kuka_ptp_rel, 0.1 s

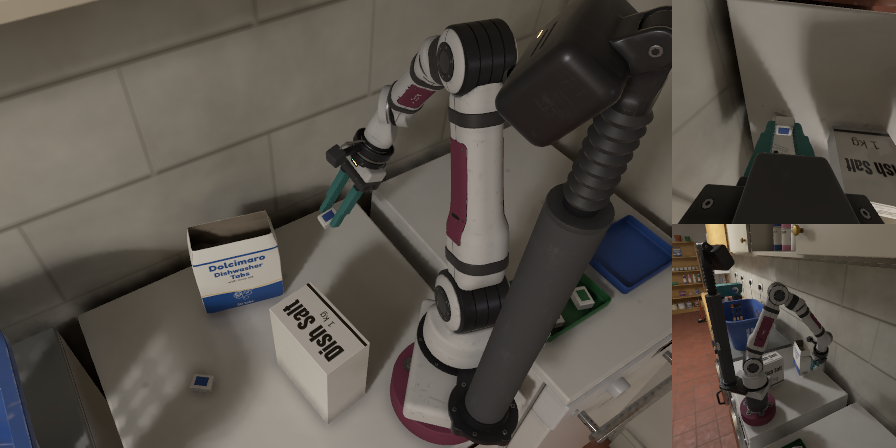R joints 61 17 126 25 50 29, 244 -224 145, 38 19 -90, -70 70 -15, 25. Camera 75 443 900, 15 -64 -75, -97 -24 0

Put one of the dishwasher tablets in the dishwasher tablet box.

PTP_REL {A1 -3.17, A2 -0.59, A3 -3.51, A4 -5.32, A5 4.31, A6 -0.08}
GRIP(15.3)
